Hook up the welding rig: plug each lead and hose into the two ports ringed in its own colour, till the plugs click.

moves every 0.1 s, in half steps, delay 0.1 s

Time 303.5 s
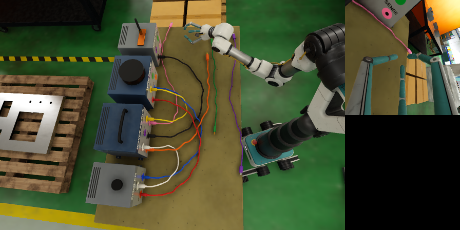C570 R491755479434551555537458583033t500477700i520511699m480511699e604749386

R452500539493544493500
R450500541491548491500e356468486
R450498543491548493500
R450496545491548493500
R450498545491548495500
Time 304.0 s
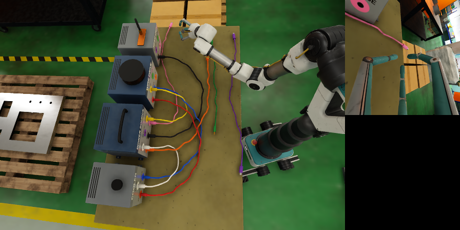C570 R481756489459559570561460569033t500477700i520511699m480511699e576743382

R450498545491548495500
R450498545489548495500
R452496543490546497500
R456496541490542497500
R467496533494534499500
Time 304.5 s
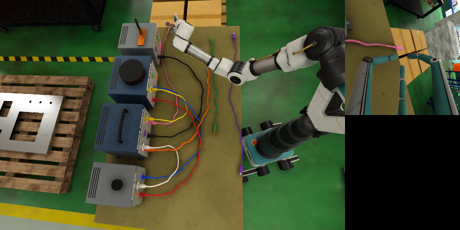C570 R473757498484564575578462550033t500477700i520511699m480511699e552726388

R478496524496524498500
R491496513498514500500
hold
hold
hold
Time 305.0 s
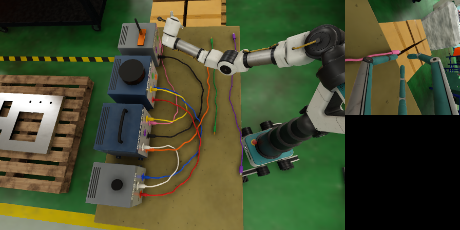C570 R470757503495567574584462539033t500477700i520511699m480511699e545718393

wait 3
R504496500
hold
hold
R496502504500502502500
R489510511501506506500
R478524520503508512500
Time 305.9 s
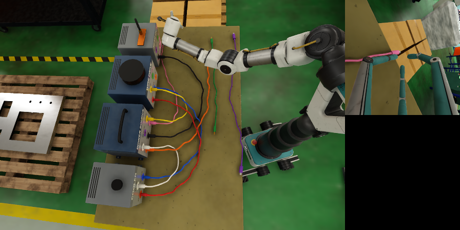C570 R469758503495567574585463539033t500477700i520511699m480511699e544717393

R473534527504510516500
R475540527503510514500
R480538522503508512500
R491536515
R499532508
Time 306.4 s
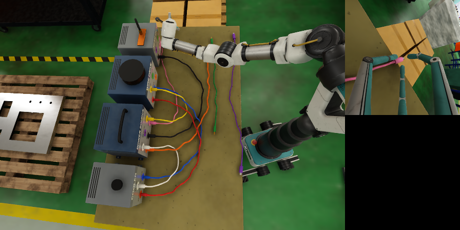C570 R464767509495564576590470532033t500477700i520511699m480511699e541709400

R504524504
R506516499500500502500
hold
Rm498500500
R506500497m496500501
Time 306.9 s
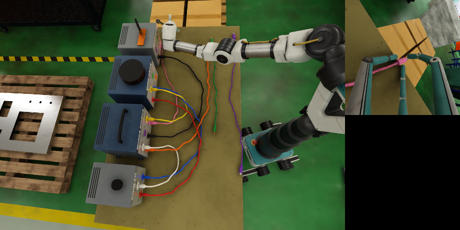C570 R464770510494564577590470531032t500477700i520511699m483512698e540707402

Rm495500501
hold
Rm494500502
R506500497t500506500i496498500m501497501
hold
R506502497t500506500i496498500m502496501
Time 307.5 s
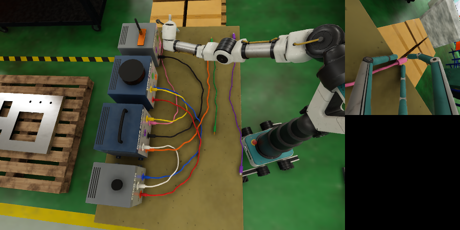C570 R464770510494564577590470531027t500480700i519511699m485511699e540707402

R506502497t500504500i496498500m502496501
R506502497t500501500i496498500m498499501
R506502499t500504499i496498499m502496499
Rt500510496i491495496m508491496
Rt500515494i485491493m515487493
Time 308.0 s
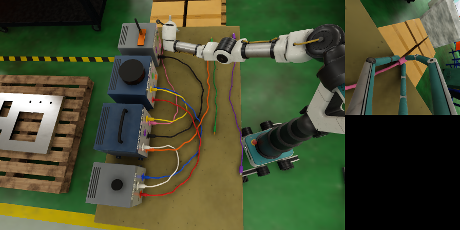C570 R463771510494564577590470532016t500485699i511507698m489511699e540706402

Ri486492494m515486493
R508496495m514485493
R509490493502496498500
R513482491504492496500i489494496m514484493
R521472486508486495500i489495496
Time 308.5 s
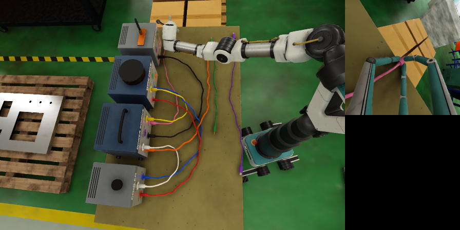C570 R464771510494564577589469533012t500487698i509505697m490510698e541709401

R532462479512482495500t500508498i495499499m509488496
R545456469513480493500
R555452464515478490500m509487495
R555454466515478490500
R547462471513482493500t500510497i494498498m510487494
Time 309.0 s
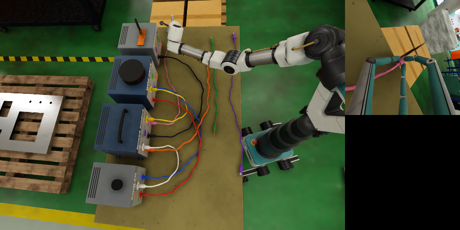C570 R470764505486558580583463541013t500486699i509505697m489509699e555727392

R534472480510488495500t500509497i496499498
R519482488
Rm510488495
R504494498
hold
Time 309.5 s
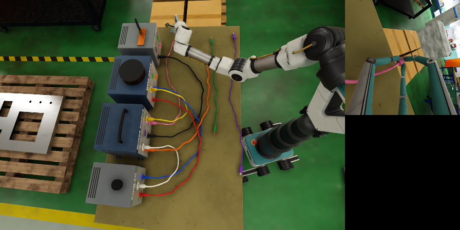C570 R475760503482555582579458545013t500486699i509505697m489509699e560732390

hold
R503490494500494500500
R503484488500488502500
R504480478500476502500
R505478469500468504500i496499499m510487494
R504484463502460504500
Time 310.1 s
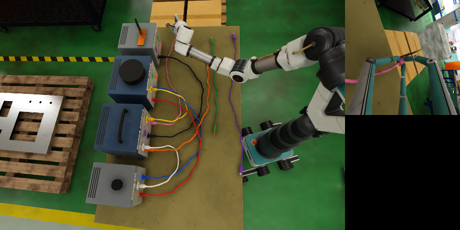C570 R474757500473555579574459553013t500486699i509505697m489509698e565735388

R504488459503454506500
R504494457501452506500
R504496457501452506500i497499500m510486495
R502496460501452506500
R502496460500450504500
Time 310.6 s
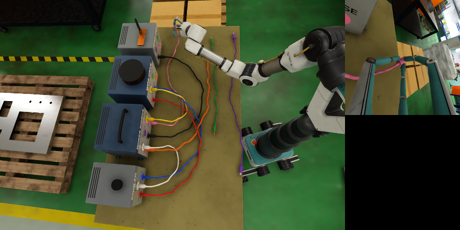C570 R473756492450553568557461572013t500486699i509505697m489509698e580743388

R500496460498450504500
R500496460498450504500t499511497i496499499m512486494e592498571
R500496458499450506500t499510497i498500499m511486494
R500496458497450506500t499510497
R500496460497450506500i497499499m512485494
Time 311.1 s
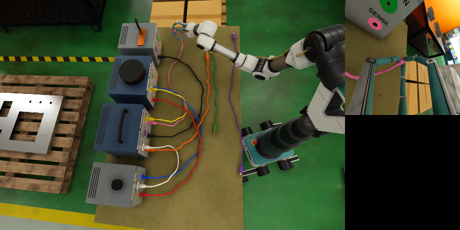C570 R471756481426551544527462589013t500486699i509505697m489509698e599743400

R498496460496450504500m512485493
R498498460496450504500t499510497i498500500m511486494
R498498460496450504500t499511496i496499499m513485493
R498498460496450504500i497499499m512485493
R496498460494450505500t499512496i495498498m514484492
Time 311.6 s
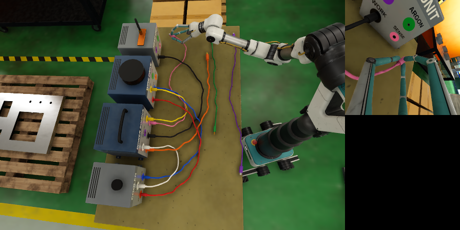C570 R469756473415549518500464593013t500486699i509505697m489509698e613734419

R496502460494452503500t499510497i497499499m512485493
R492508463494452503500t499512496i495499498m514484492
R487514467496458502500t499514496i493498498m515483492
R477518474496464502500t499514495i492497497m516482491
R468516481496476500500t499512496i496499499m513484493
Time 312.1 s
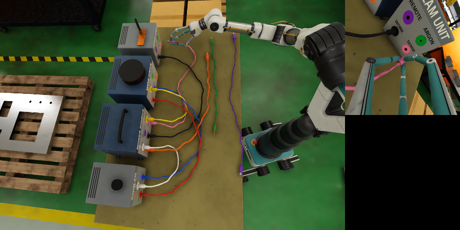C570 R467758464412547489471466589012t500486699i509505697m489509698e615721434

R461512490498486500500t499510497i499500500m509487495
R463506496t499510497m510487494
R474504499t499510497m511486494
R486500497t499510497
hold
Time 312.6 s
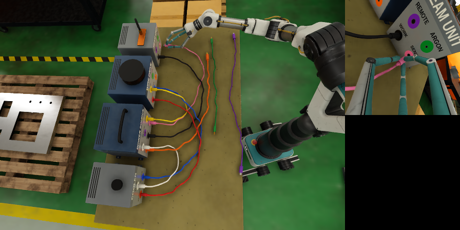C570 R460761462414547481463467587013t500486699i509505697m489509698e607719436

hold
R502496498
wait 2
R496496498
R492496497
R484496498e474492505
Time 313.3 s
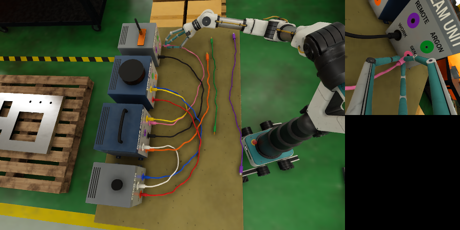C570 R459762462414547481463467587013t500486699i509505697m489509698e605719436

R482496498
R482496500
R484496498
R486494497500502498500
R488494497501504494500
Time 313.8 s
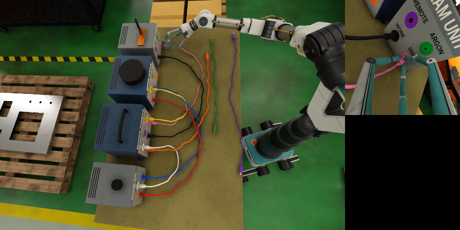C570 R455762462414547481463468587013t500486699i509505697m489509698e602718436

R488492497501506492500
R483490496501504492500t499511496i496500499m513485493
R482490498501504494500t499513496i494499498m515484492
R480492498t499515495i493498498m517484491
R482494500t499516495m516486493
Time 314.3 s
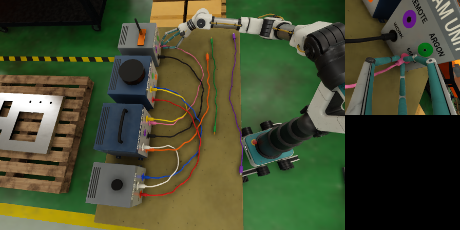C570 R453761462416552484464469588012t500484699i507504696m488506698e599716437

R482496500t499515495i495499499
R484498500500500502500t499515495
R484498498
Rt499516495i497500500m517489493
hold
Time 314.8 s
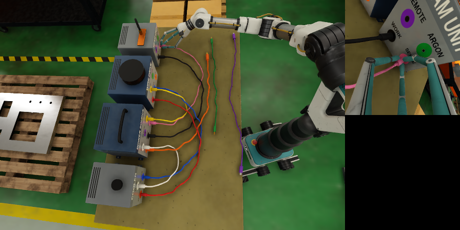C570 R452761463416552484464469588012t500484699i507503696m488506698e598715437

hold
R494496497t499516495
R498496498t499512497i498499500m513491495
R500496498t500504499i499500500m504497499
R504496498t500499500i501500500m499500500
R506490497t500499500i501501500
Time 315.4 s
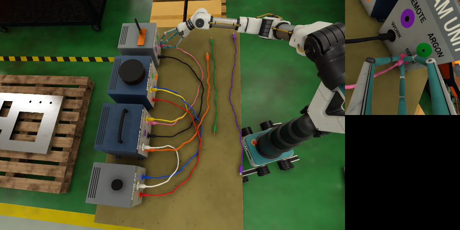C570 R452761463416551484464469588014t500483699i508504697m487507698e598715437

R510484497t500498500i502501500m499501500
R518470494500502500500t500498500i503502500m498501500
R529460491502504500500t500495500i507504501m496503500
R541460484502512498500i509506502m495503501
R550468475502522498500i508505502m496503501
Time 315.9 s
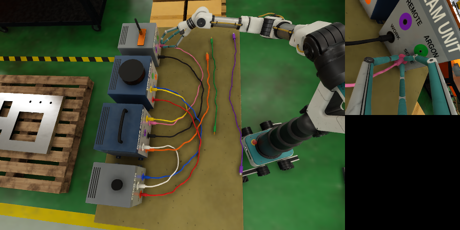C570 R455757462416552485465468588024t500479699i513507697m483509698e604715438

R555480466502534496500t500499500i505504502
R560488460504542496500t500499500i503502501m499501500
R560494458504548496500m499501500
R562496458504550496500
R560496458504550496500
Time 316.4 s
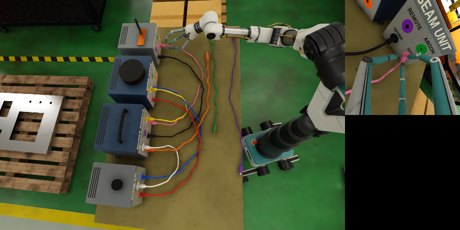C570 R466755457417555507487468594034t500476699i520512699m480511699e614731423

R560498458504550496500
R558498460504550496500
R558498458501550494500
R558498460501550494500
R558498460501550494500e475540390
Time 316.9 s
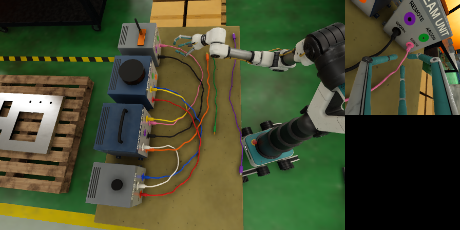C570 R480755450428558538522467592034t500476699i520512699m480512699e613745397

R556500460501550494500e473532394
R556498460499550494500e470524401
R556498460499550494500e466518405
R556498460499550494500e463512411
R557500462499550492500e461508415
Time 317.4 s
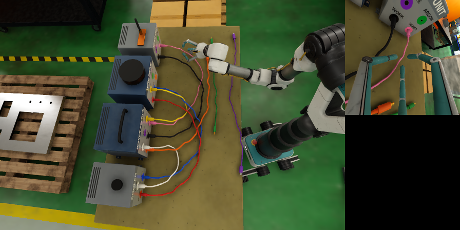C570 R492756444448561560550465579034t500476699i520512699m480512699e608751376

R555500462497550492500e458504422
R555500462497550494500e457500428
R555500462497550494500e457496434
R555500462497550494500e458494438
R553500465495550494500e454492444
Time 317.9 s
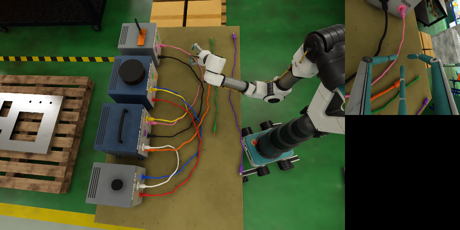C570 R505757437474564572573464558034t500476699i520512699m480512699e601751361

R551500467495548494500
R549500471495546494500
R540500476498536496500
R530498481498526498500
R517498488500516498500
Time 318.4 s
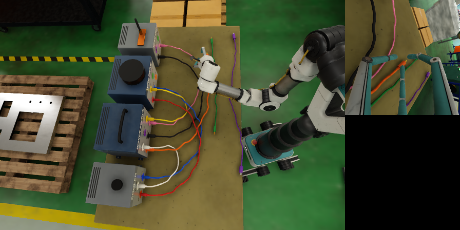C570 R515757432496566575585463537034t500476699i520512699m480512699e594749352

hold
hold
hold
hold
hold
hold
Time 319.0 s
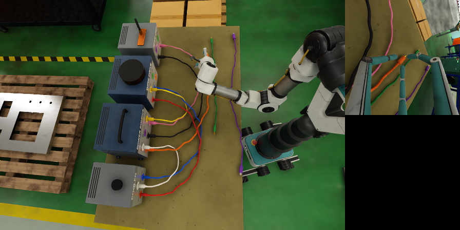C570 R516757431501567575587462533034t500476699i520512699m480512699e592749351

R502498500
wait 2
R509506509500504502500
R516516520500510502500
R523532534498518502500
R528542541498524500500
R524546536500520500500
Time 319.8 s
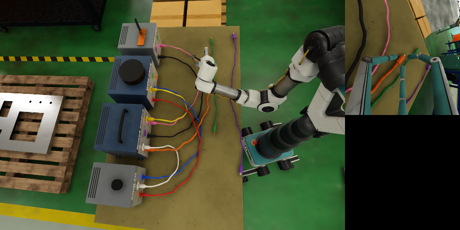C570 R519762436506567574589463526034t500476699i520512699m480512699e592749352

R517542526
R509538513500506500500e509502513
R507532505t500502500i498499500m502499500
R504524502t500508500i496498500m507496500
R502516500t500504500m504498500
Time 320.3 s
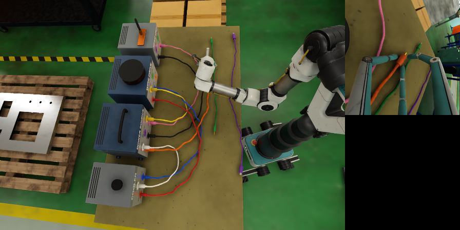C570 R522770439511567573591463521025t500482699i518510699m484510699e593749354

R502508500t500504500i496498500m504498500
R502508500t500503500i496498500m503498500
Rt500502501i496498500
R504506500500500500500t500502499i495497498m505495498
R504506500504500500500t500507497i489493495m512490495
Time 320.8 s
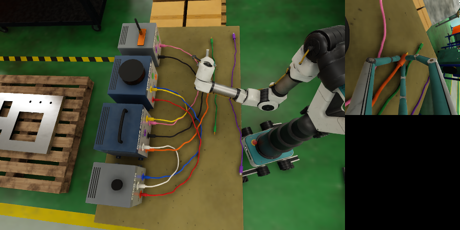C570 R521771439510567574591463521018t500486699i513508699m486510699e594749354

R504506498510500499500t500511496i484490493m518487492
R503502494520500496500i485491494m516488493
R501498492528500495500i485492494m515488493
R501486494526500495500t500511496i486493495
R502470496518500496500i488495496m515487493
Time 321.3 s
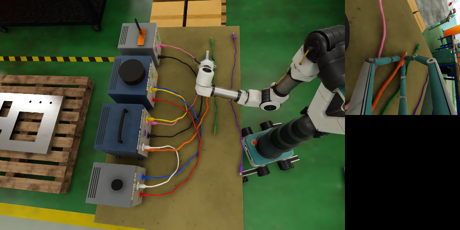C570 R522770439512555582590459515013t500486698i509505697m488509698e597750355

R502444498t500507498i497499499m509490496
R502426498504500500500
R502424498
R504436498t500509497i496499499m510490495e481498508
R504458498t500510496i494497498m512488494
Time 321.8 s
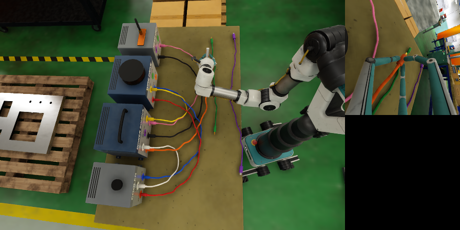C570 R522757439512553584590458514014t500486698i509505697m487508699e594749355

Rt500512496i492496497m514487493
Rt500512496i491495497m515486493
Ri492496497
R502496500
hold
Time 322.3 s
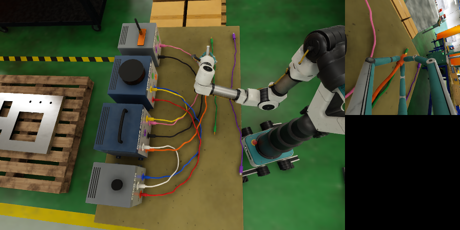C570 R522756439512553584590458514013t500486698i508505697m487508699e594749355

R498498498500496500500
R493498493500492500500
R482498484500482500500
R471498475498472498500t499513496i494496498m515485492
R459498468498462498500
R452498465498456498500
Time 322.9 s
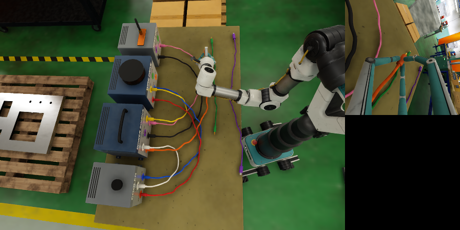C570 R516756436501554584587457526013t500486698i508505697m487508699e597750355

R448496463500454498500
R446496463500452498500t499509497i501500501m510488495e534506521
R446496463500450498500t499509497e535506527
R446498463500450498500t499509497e533504531
R446498463500450498500t499509497m511488494e529504531
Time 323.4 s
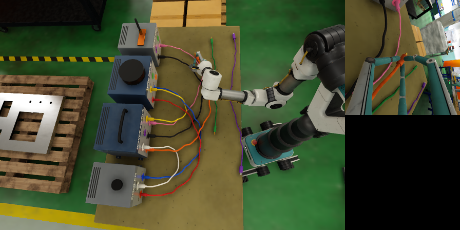C570 R502756428472554579570456556014t500485698i510505698m487508699e604751358

R444498461500452498500e525502534
R444496463500452498500
R444498463500450498500
R444496465500450498500
R444498465500450498500
